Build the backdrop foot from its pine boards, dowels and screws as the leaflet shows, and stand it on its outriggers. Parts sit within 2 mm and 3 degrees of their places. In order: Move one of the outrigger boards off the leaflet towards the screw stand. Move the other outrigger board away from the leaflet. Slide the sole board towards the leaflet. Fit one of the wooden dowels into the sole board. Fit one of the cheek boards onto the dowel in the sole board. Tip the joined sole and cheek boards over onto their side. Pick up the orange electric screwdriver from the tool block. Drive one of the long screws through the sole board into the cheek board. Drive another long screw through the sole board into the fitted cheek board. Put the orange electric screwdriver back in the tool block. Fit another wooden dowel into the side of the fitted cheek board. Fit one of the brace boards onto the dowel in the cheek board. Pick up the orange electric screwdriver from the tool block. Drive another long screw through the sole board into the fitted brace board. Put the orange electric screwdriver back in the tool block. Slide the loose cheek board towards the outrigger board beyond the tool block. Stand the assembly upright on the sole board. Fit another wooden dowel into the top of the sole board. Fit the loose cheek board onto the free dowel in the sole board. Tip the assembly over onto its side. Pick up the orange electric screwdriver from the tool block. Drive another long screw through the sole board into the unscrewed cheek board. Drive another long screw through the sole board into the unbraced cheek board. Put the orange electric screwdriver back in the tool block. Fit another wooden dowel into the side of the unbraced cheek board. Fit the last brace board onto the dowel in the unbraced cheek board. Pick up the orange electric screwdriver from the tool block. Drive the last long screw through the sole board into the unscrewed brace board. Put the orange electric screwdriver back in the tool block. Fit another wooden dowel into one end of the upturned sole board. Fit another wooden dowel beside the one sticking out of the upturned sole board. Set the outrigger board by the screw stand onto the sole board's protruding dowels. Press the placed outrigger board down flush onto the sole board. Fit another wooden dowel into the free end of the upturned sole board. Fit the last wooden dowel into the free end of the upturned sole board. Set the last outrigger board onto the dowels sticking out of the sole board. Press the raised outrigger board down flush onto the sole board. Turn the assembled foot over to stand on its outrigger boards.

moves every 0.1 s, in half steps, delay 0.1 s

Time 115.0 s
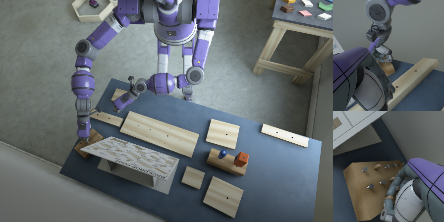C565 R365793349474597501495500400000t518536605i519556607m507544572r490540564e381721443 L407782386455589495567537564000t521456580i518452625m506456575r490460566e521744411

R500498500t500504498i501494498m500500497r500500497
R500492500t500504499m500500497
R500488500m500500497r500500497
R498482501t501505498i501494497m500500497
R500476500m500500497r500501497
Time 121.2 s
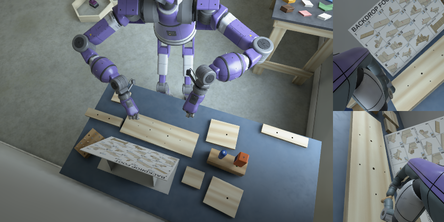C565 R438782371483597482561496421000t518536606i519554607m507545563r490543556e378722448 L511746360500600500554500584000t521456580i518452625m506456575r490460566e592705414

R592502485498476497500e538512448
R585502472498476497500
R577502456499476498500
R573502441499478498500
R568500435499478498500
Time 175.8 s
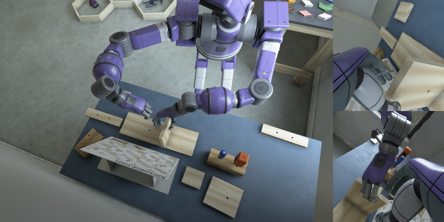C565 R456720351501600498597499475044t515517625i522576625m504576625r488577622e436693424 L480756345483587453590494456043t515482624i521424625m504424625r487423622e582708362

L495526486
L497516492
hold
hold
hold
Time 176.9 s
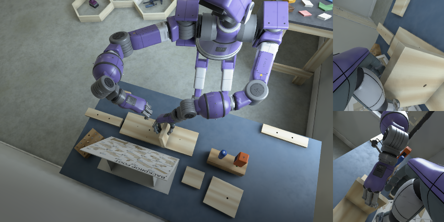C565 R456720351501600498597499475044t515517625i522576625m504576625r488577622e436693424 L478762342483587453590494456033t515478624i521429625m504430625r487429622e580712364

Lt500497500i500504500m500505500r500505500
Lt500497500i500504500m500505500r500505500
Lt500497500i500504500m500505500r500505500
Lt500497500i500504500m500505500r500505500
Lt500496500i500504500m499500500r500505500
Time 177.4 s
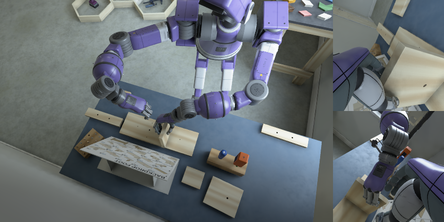C565 R456720351501600498597499475044t515517625i522576625m504576625r488577622e436693424 L478762342483587453590494456021t515473624i521436625m504438626r487438622e580712364

Li500499500r500505500
Lt500496500i500499500r500505500
Lt499496500r500501500
Lt499500500i500501500m501501500r500501499
Lt501487496i500508498m501505498r500502499
Lt503474490i499515495m501508497r501505498
Lt504466484i499520492m500511495r501507497
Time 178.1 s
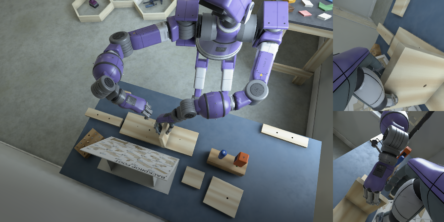C565 R456720351501600498597499475044t515517625i522576625m504576625r488577622e436693424 L478762342483587453590494456015t515468624i521437625m504439625r487441622e580712364

hold
Lm500511496
L500500500
hold
Li499520492r501506498
L501498504496500501500
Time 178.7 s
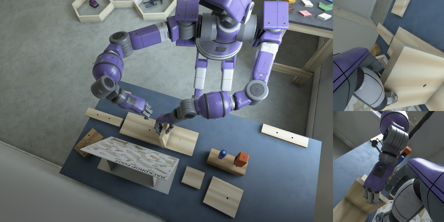C565 R456720351501600498597499475044t515517625i522576625m504576625r488577622e436693424 L478762342483587453589494456013t516467624i520438625m503440625r487442622e580712364

L505494514490500503500
L510488530482498506500
L515482549473500511500e537510492
L520482558465500514500e539534498
L522486564461500515500e534546504
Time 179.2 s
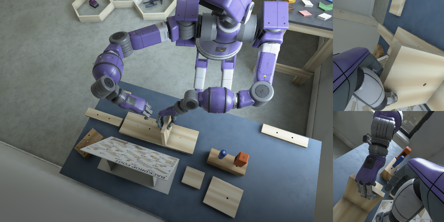C565 R456720351501600498597499475044t515517625i522576625m504576625r488577622e436693424 L482759350477574437590491457013t516467624i519438625m503440625r487442622e587715362

L523490568458500515500
L524498570457500516500
L525506572457500516500
L525512572458500515500t503468485m501511494
L526520569460498513500e498560530
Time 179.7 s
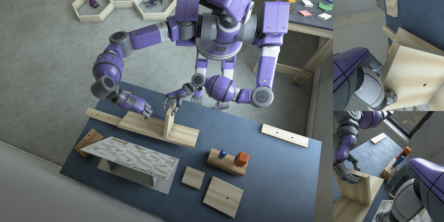C565 R456720351501600498597499475044t515517625i522576625m504576625r488577622e436693424 L487757366468543415591489460013t515466623i519438625m503440626r487442622e591727365

L527526570461498512500
L526532569467500510500
L525538564475500510500
L523544563482500506500
L523548558487500503500e514566555
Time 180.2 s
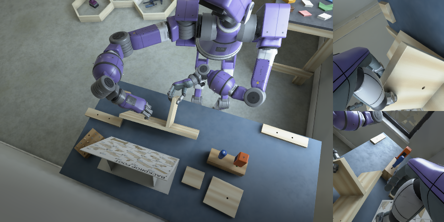C565 R456720351501600498597499475044t515517625i522576625m504576625r488577622e436693424 L494763386465511407593489464013t515466624i518438625m503440625r488442622e591745377

L520550552488500501500e527574568
L520554548491498502500e532570571
L515550539493500501500e530556565
L510544530494500499500e529544556
L508532517497500500500e519528538
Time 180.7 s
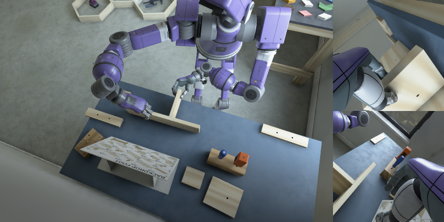C565 R456720351501600498597499475044t515517625i522576625m504576625r488577622e436693424 L499774398465502406593488466012t516467624i518438625m503440624r488443622e597760391

L505520509498500501500t501468485i502520492m501510496r500504498
L502512503
hold
hold
hold
hold
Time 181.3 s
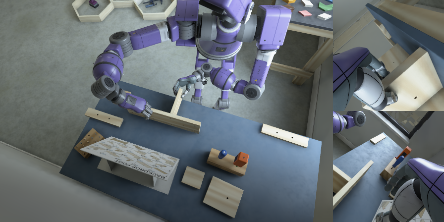C565 R456720351501600498597499475044t515517625i522576625m504576625r488577622e436693424 L500778400466500406593488466013t516467624i521438625m503440624r487443621e600764397

Lt500483494i499510497m501505499r500502500
Lt499500500i500501500m500501500r500500501
Lt500501500i500499500m500499500r500499500
Lt500501500i500498500m500498500r500498499
Lt500501500i500498500m500498500r500497499
Lt500502500i500497500m500497500r500497500
Lt499509500i500492500m500492500r500488501
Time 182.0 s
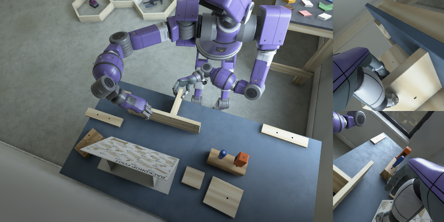C565 R456720351501600498597499475044t515517625i522576625m504576625r488577622e436693424 L500778400466501406593488466018t516470624i521435625m503438625r487441621e600764397

Lt499513500i500488500m500487500r500484501
Li500491500
Lm501493501
Lt500502500
hold
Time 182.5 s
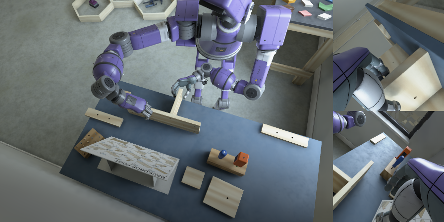C565 R456720351501600498597499475044t515517625i522576625m504576625r488577622e436693424 L499778400466501406593488466044t515483624i521424625m504424625r487424622e600764397

hold
hold
L502500509
L506500521e514516527
L514500537e519522544
L522500554e517522548
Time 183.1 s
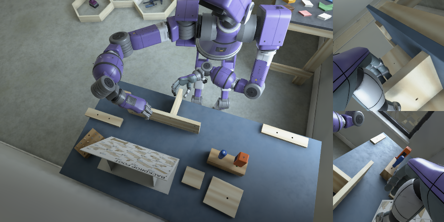C565 R456720351501600498597499475044t515517625i522576625m504576625r488577622e436693424 L501778404466501406593488466044t515483624i521424625m504424626r487424622e602766402

L521500557e518522552
L516500543e517518545
L508500524e510510525
L503500510
hold
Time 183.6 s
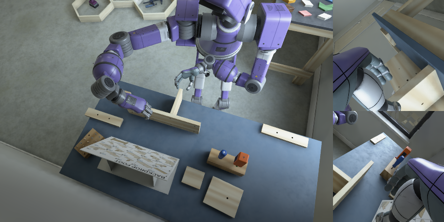C565 R456720351501600498597499475044t515517625i522576625m504576625r488577622e436693424 L505778414466501406593488466044t515483624i521424625m504424626r487424622e606770410

hold
L513508500506500498500
L530518500514500495500
L553530497525500490500
L573540496536502487500e572486485
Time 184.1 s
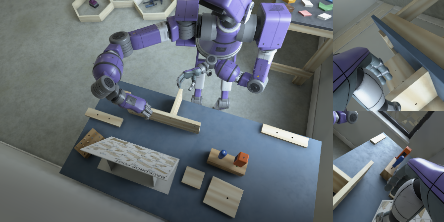C565 R456720351501600498597499475044t515517625i522576625m504576625r488577622e436693424 L509781414466509406593488465044t515483624i521424625m504424626r487424622e609770411

L582546497539502488500e581478480
L585548495541500488500e584472481
L579542492540500487500e580466479
L568528483537500486500e568462470
L540498467530500490500e544462458
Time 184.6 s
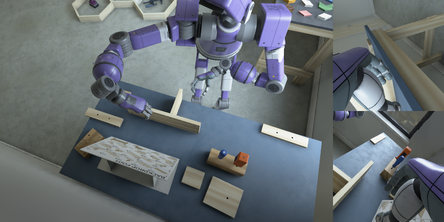C565 R456720351501600498597499475044t515517625i522576625m504576625r488577622e436693424 L531794413468546417591490459044t515483624i521424625m504424626r487424622e630764406

L512464450522500493500e517462447
L492440441516500495500e495462435
L483428432512500496500e482456425
L480424432512500496500
L480424432512500496500
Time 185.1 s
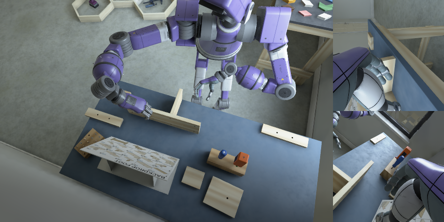C565 R456720351501600498597499475044t515517625i522576625m504576625r488577622e436693424 L532780396471563428590493457044t515483624i521424625m504424626r487424622e633750386

L477422432512500496500
L477422432512500496500
L480424432512500496500e484416437
L479426433512500496500
L472432441516500495500
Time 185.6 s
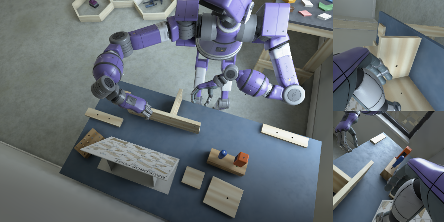C565 R456720351501600498597499475044t515517625i522576625m504576625r488577622e436693424 L526758377474572435590494456044t515483624i521424625m504424626r487424622e627728368

L466446456522500493500
L452470481533502490500
L438496505543502487500
L428512521549500485500
L424520529551500484500
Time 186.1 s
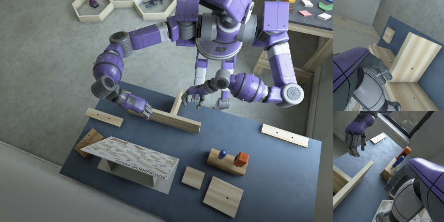C565 R456720351501600498597499475044t515517625i522576625m504576625r488577622e436693424 L511753375482591463589499454044t515483624i521424625m504424626r487424622e611718361

L425522530551502484500
L429520530549502485500
L446516522537502489500
L465512514525500493500
L485506507
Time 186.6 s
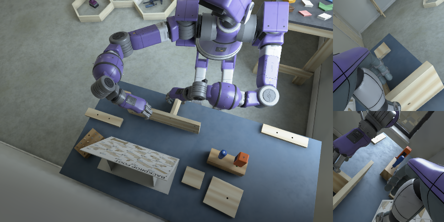C565 R456720351501600498597499475044t515517625i522576625m504576625r488577622e436693424 L495758383495600501588505454044t515483624i521424625m504424626r487424622e591721363

L496502501503500500500
L500500500
hold
L500502500
L500508500
L500518500
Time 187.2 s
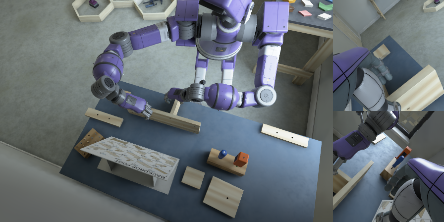C565 R456720351501600498597499475044t515517625i522576625m504576625r488577622e436693424 L495758383495600502588506454044t515483624i521424625m504424626r487424622e590722363

L499532498e501510504
L497546500e499514506
L497552502
L497554502
L497546500
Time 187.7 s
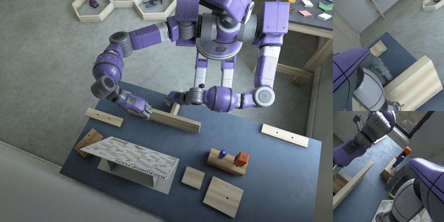C565 R456720351501600498597499475044t515517625i522576625m504576625r488577622e436693424 L494768383495600502588506454044t515483624i521424625m504424626r487424622e591726365

L498536501
L498524501
L500514500
hold
hold
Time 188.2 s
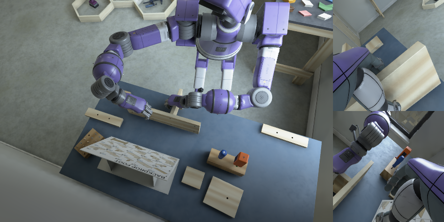C565 R456720351501600498597499475044t515517625i522576625m504576625r488577622e436693424 L494777384495600502588506454044t515483624i521424625m504424626r487424622e590730367

hold
Lt500494500i500506500m500506500r500506500
Lt500488500i500511500m500512500r500512500
Lt500488500i500512500m500513500r500513500
Lt500489500i500512500m500511500
Lt500497500i500506500r501506499
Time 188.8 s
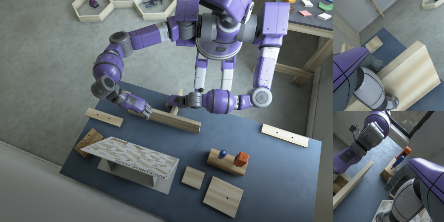C565 R456720351501600498597499475044t515517625i522576625m504576625r488577622e436693424 L494777383495600502588506454019t515470624i521436626m504437626r487437622e590730367

Lt500497500i500501499
Lt501493498i500507498m500503498r500506500
Lt503474490i499516494m500508496r500505500
Lt505461480i499525490m500513494r500504500
Lt505460478i498526489m501513494r501507497
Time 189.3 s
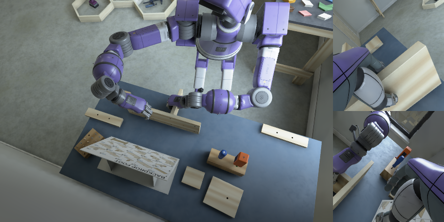C565 R456720351501600498597499475044t515517625i522576625m504576625r488577622e436693424 L494777383495600502588506454013t516467624i523439625m504440625r487442622e590730367

Lt504461479m501513494r501508497
Lt501464482i493524490m501511495r501507497
Lt500469486i495521491m500509496r501505498
Lt500475490i498517494m500508497
Lt499480493i503513496m500506498r500504498
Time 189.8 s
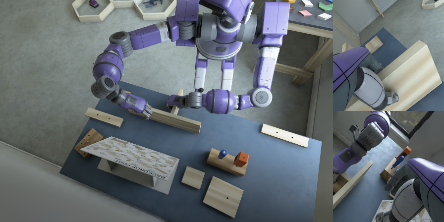C565 R456720351501600498597499475044t515517625i522576625m504576625r488577622e436693424 L494777383495600502588506454013t518468624i521439626m504441625r488443622e590730367

L500500500499500498500t497486496i500510497m500504499r500503499
L498500501498500497500t496489497i500508498m500503499
L498500501498500494500t496491497i500507498r500502499
L497500500497500492500t495491497i500506498m500502499
L497502500497500492500
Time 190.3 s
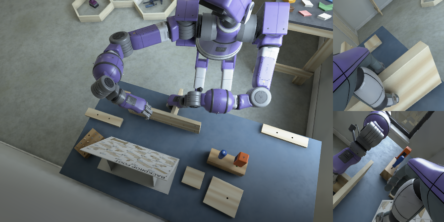C565 R456720351501600498597499475044t515517625i522576625m504576625r488577622e436693424 L494777384498600501589502454014t517470624i521439626m504441625r487443622e589730367

Lt496485495i500508497m501503499
L498500501499500496500t498478492i499511496m501504498r501502499
Lt499475491i499513496m500505498
L498500501500500500500t499473490i499514495m500506498r501503499
L500500500t499472489i500515495
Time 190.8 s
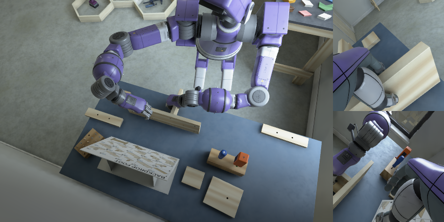C565 R456720351501600498597499475044t515517625i522576625m504576625r488577622e436693424 L493777384502600499589498454014t516469624i520440626m504441625r488443621e586728367

Lt499475490i500514495
Lt498479492i500512496m500505498r500503499
L500500500499500498500t497482493i500511496m500504498r500502499
L498500501499500496500t497484495i500509497m500504499
L498500501498500494500t497485495m501503499
L498500501498500494500t497484495
